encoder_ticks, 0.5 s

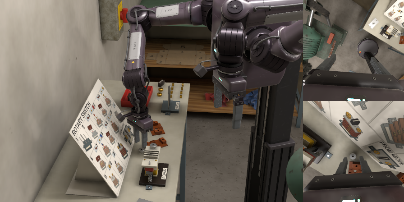R joints 82 31 -120 100 -58 -12 -46, 405 -134 50, 0 0 -100, 39 -92 0, 38. L joints 28 139 -9 132 -76 48 121, 285 387 446, 0 0 -100, 0 -100 0, 110. Torso joints 881. Base. Camera 767 1374 1068, -23 -85 -47, -96 27 -2
2985,2405,685,3185,1393,1908,1522,38,2367,3628,1940,3544,1187,2593,3426,110,881,0,0,2048

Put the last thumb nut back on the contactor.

2938,2382,674,3130,1432,1898,1503,41,2368,3628,1940,3545,1187,2593,3426,110,881,0,0,2048
